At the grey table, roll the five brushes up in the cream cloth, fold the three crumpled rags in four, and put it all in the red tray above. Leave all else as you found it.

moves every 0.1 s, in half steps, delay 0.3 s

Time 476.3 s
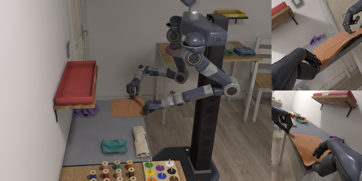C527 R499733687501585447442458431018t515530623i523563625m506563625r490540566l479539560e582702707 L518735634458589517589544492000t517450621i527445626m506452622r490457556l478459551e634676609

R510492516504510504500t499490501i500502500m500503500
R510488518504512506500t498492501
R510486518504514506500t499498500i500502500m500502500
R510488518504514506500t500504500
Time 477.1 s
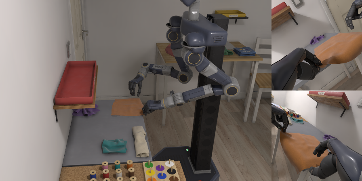C527 R501730692491587451436457436036t514518625i523569625m506570625r490540566l479539560e588700704 L518735634458589517589544492000t517450621i527446626m506452622r490457556l478459551e634676609

hold
hold
hold
hold
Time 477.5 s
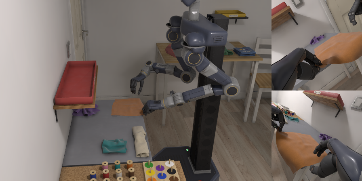C527 R503728696484587454432456441034t515522625i523571625m506571625r490540566l479539560e593698701 L518735634458589517589544492000t517450621i527446626m506452622r490457556l478459551e634676609

hold
hold
hold
R482498492508512496500
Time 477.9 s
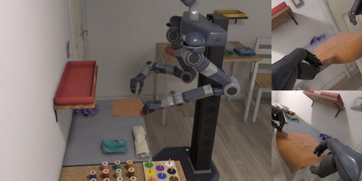C527 R502728696484587454432456441034t515522625i523571625m506571625r490540566l479539560e592698701 L518735634458589517589544492000t517450621i527446626m506452622r490457556l478459551e634676609

R466494484518524490500
R460490478520526488500
R460490480520528488500
R458490480520528488500
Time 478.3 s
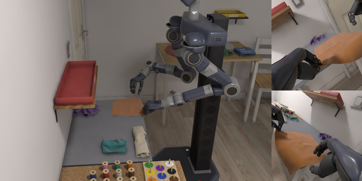C527 R500728695484590459428461443034t515522625i523571625m506571625r490540566l479539560e594698702 L518735634458589517589544492000t517450621i527446626m506452622r490457556l478459551e634676609

R458490480520526488500
R460494480518526490500
R460498480518524492500
R464504480516520492500
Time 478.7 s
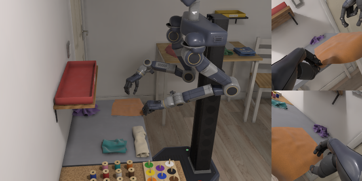C527 R491726691486596476414477454034t515522625i523571625m506571625r490540566l479539560e592699706 L518735634458589517589544492000t517450621i527446626m506452622r490457556l478459551e634676609

R466508480512518492500
R466514480510514492500
R468518482510512492500
R472518484508510494500
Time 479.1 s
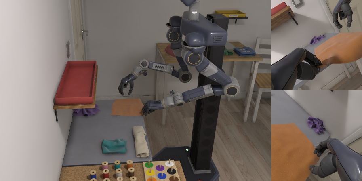C527 R482727687490599491406488467034t515522625i523571625m506571625r490540566l479539560e583702711 L518735634458589517589544492000t517450621i527446626m506452622r490457556l478459551e634676609

R478516484506508494500
R486516488504506496500
R492514492502504498500
R496512498
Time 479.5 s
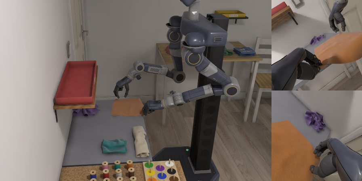C527 R476731683496600498403495475034t515522625i523571625m506571625r490540566l479539560e572704714 L518735634458589517589544492000t517450621i527446626m506452622r490457556l478459551e634676609

R500512500
R502510500
R502506500
R502504500
